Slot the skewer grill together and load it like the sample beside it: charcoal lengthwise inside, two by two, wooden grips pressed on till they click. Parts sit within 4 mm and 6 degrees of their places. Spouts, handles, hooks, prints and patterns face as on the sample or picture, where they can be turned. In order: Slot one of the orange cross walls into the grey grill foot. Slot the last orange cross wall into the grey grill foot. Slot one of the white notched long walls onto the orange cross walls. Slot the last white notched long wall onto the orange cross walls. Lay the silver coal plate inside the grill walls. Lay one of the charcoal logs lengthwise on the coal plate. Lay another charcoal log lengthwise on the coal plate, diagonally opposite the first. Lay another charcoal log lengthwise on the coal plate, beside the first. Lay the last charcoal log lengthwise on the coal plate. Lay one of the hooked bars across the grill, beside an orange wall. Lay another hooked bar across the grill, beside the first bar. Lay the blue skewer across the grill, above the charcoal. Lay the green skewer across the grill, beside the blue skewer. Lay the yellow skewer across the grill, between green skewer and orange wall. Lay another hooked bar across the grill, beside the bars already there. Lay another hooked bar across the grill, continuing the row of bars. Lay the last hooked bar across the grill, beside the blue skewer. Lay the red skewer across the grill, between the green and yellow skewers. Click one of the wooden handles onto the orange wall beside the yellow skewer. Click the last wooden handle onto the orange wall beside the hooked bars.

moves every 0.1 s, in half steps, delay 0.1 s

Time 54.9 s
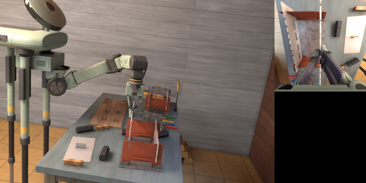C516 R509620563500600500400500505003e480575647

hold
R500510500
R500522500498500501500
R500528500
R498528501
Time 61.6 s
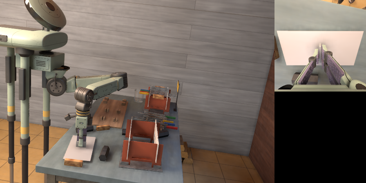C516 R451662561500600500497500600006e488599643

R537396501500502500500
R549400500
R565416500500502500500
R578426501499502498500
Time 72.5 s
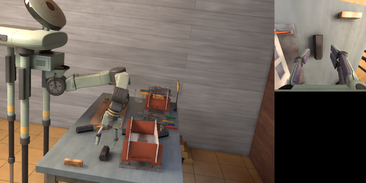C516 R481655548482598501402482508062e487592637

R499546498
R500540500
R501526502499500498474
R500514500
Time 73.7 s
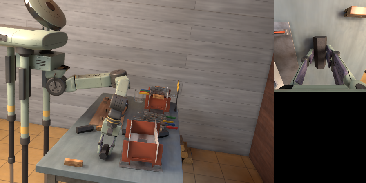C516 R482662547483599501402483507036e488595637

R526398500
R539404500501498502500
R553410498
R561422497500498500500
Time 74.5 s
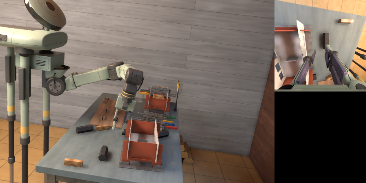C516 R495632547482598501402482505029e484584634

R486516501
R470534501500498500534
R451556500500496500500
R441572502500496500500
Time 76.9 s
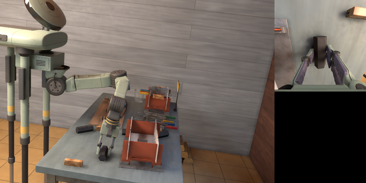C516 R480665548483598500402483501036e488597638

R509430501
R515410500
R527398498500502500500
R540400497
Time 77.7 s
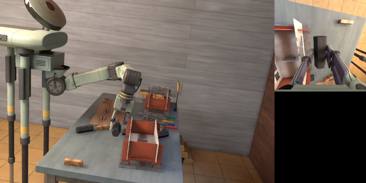C516 R495631547482598500402482502036e484584635

R592458498
R590470499499502498500
R573494499
R551518499
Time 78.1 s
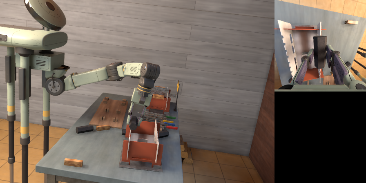C516 R514623547482598501402482504036e483583625

R525528499
R508526499
R500514500
hold
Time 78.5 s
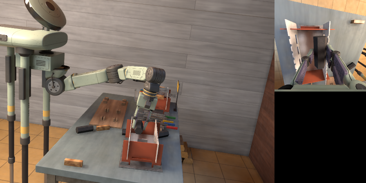C516 R518628547483598501402483504036e483586622

hold
R500518500
R500540500
R501566502
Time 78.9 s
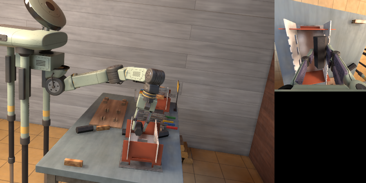C516 R519631547483599501402483504036e483586623

R500578500
R500578500
R500566500
R500548500
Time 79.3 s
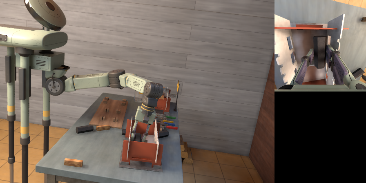C516 R519646547483598501402483504036e486593626

R500530500
R500514500
hold
hold
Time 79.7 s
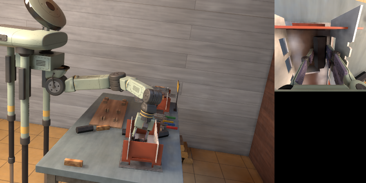C516 R519652547483598501402483504036e487597626

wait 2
R500500500500498500510
R500500500500498500505
R500500500500500500500
hold
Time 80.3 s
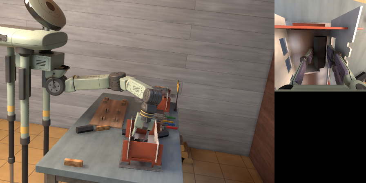C516 R519652547483598501402483503041e487597627

R500492500
R500478500
R500458500
R500444500
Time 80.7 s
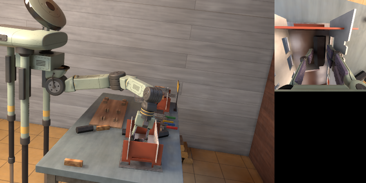C516 R519649547483598501402483503041e487596626

R500432500
R498428501
R509434518499504498500
R525442546500514496500
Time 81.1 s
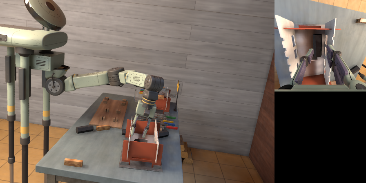C516 R519635547483599500402483504041e485590625

R540456574499522492521
R546478589498528490500
R552494598498530490500
R552500598498532490500
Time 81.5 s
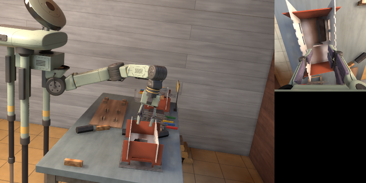C516 R527628563489599502403489521050e485585634

R552502600497534488500
R552502598497532488500
R552502600496532489500
R552502598494532490500
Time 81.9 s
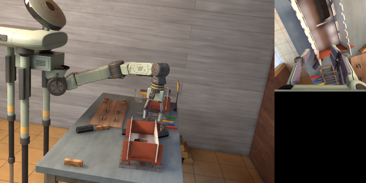C516 R538628584498600501410498543062e484585651

R552504600494532490500
R551508596494532490500
R550518594494532490500
R549532592493534492500
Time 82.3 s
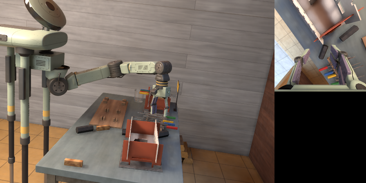C516 R549629605505600495423507563062e481587666

R540554574493532492500
R525578548493532492500
R511588522493526492500
R505580507496516495500
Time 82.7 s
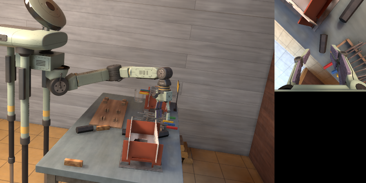C516 R556642619509599488440515579062e479596678

R501560502497508499500
R499540498
R500522500
R500508500
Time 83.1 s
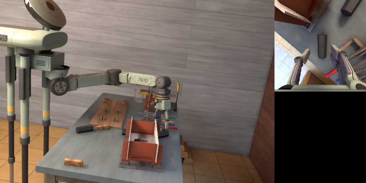C516 R556653619509599485445517582062e479604681

hold
hold
R500512500500498500493
R501528497
R501542497
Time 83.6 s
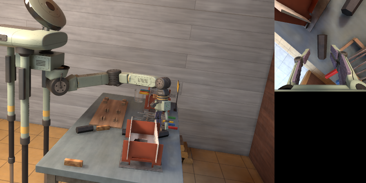C516 R556655619509598486444517581062e479605682

R499546498
R500536500
R501524502501500497473
R500516500
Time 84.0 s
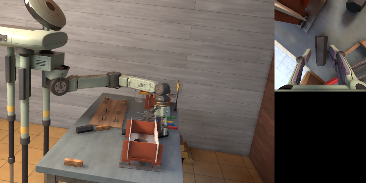C516 R557663618509599486444517581055e479609682

R500510500500500500500
hold
hold
hold
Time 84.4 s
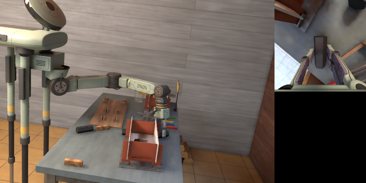C516 R557665619510599486444517581036e479610682

R500478500500496500500
R500454500500492500500
R500422500500480500500
R497404499500470500500
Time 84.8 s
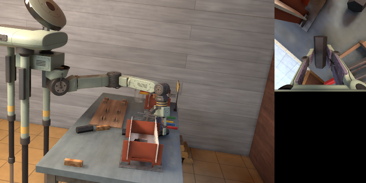C516 R557661619510598486442517579036e479607682

R495390493500462500500
R492390484500460500500
R482400466500462500500
R471412449500462500500
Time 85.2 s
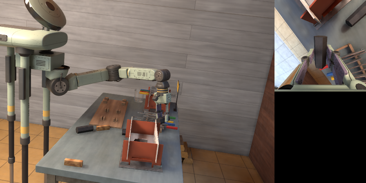C516 R556639617514598489423517562036e478595680

R460428432500460500500
R453446420500460500500
R450464412500460500500
R447478409500462500500
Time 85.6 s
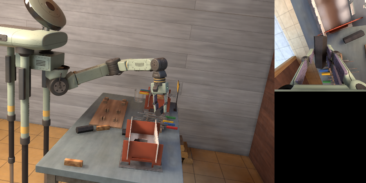C516 R548624604516598494409518538036e478584672

R447490409500462500500
R448498411498464501500
R459514430498474501500e516514459
R472530451498484501500
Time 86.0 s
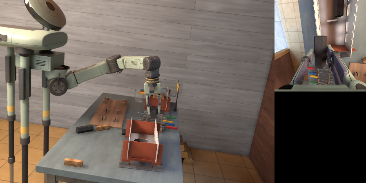C516 R537621585518598498402518511036e479579661

R486536475
R495526493500498500500
R500514500
hold
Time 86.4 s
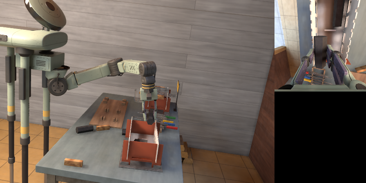C516 R533627578517598499402518504036e482583658

R500500500
hold
hold
R500498500499500498500
R500498500500500494500
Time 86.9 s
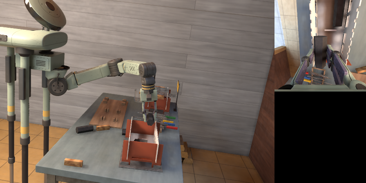C516 R533628578517598499402517504036e482583658

R500498500502500493500
R501500502500500494500
R501518502
R500538500
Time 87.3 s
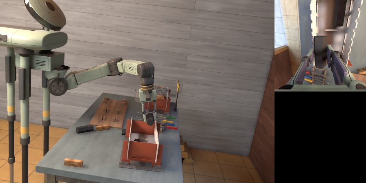C516 R533628578522598499402522504036e481582659

R500564500
R500578500
R498580501
R498570501
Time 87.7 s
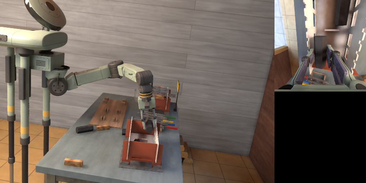C516 R533640578522598499403522504036e483588661

R500548500
R500532500
R499514498
hold
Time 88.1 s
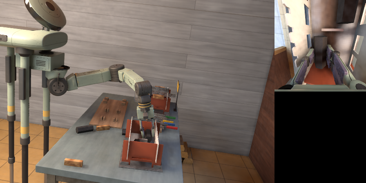C516 R533652578522598499403522504036e484593662

hold
hold
R501500502500500500510
R501500502500500500505
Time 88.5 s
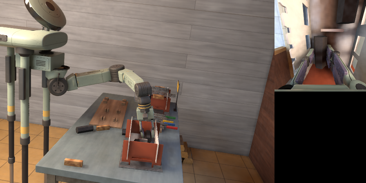C516 R533652578522598499403522504036e484593662

hold
hold
R500492500
R500478500
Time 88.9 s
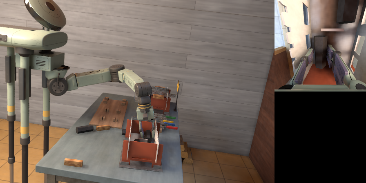C516 R533652578522598499403522504041e484593662

R500458500
R499442498
R499432498
R500428500
